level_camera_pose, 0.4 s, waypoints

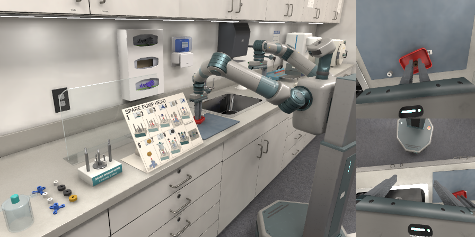R 520 380 1716, 0 100 0, -82 0 -57, 128. L 132 575 1635, 0 100 0, -66 0 -75, 16. Base. Camera 615, 0 34 94, 100 0 0
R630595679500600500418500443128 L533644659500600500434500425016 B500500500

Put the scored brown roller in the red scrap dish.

L533647659500600500434500425009 B500499500
